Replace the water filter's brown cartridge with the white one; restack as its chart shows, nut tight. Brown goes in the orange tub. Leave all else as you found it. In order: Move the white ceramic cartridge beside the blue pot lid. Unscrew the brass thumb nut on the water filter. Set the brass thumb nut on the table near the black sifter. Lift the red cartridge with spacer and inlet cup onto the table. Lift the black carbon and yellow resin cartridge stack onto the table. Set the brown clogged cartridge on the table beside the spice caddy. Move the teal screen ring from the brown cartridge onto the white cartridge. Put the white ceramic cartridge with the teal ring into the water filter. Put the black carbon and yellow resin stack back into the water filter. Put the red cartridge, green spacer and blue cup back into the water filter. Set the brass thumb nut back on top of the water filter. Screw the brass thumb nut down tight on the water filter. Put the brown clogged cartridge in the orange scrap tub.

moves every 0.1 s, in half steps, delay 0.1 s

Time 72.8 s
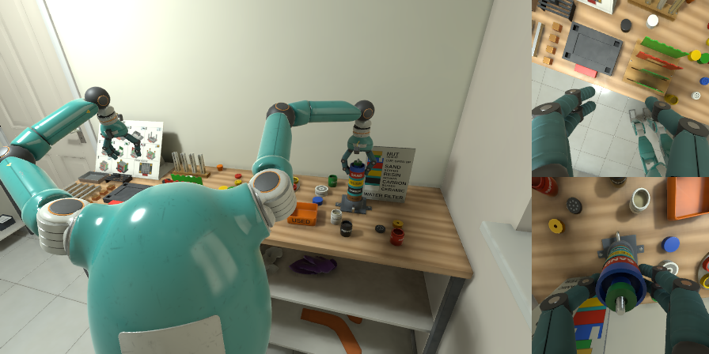C529 R579630492500600500408500538048t500467645i512532646m488532647e507567472 L358602498500597526600500501070t500544645i512457646m488457646e321573426

R500468500
R500460500
R500448500
R500440500
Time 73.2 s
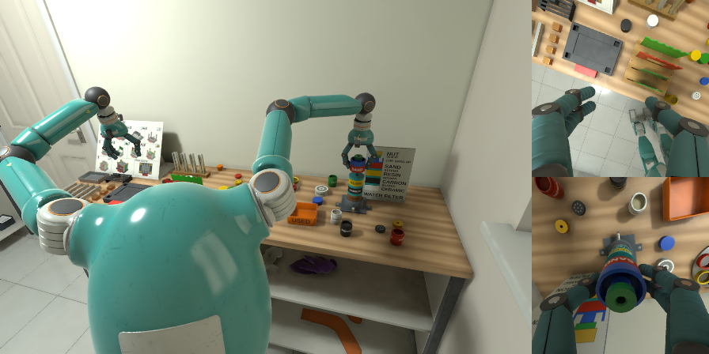C529 R579622492500600500408500538048t500467645i512532646m488532647e507565471 L358602498500597526600500501070t500544645i512457646m488457646e321573426

R500440500
R500446500
R500460500
R500472500e504480492
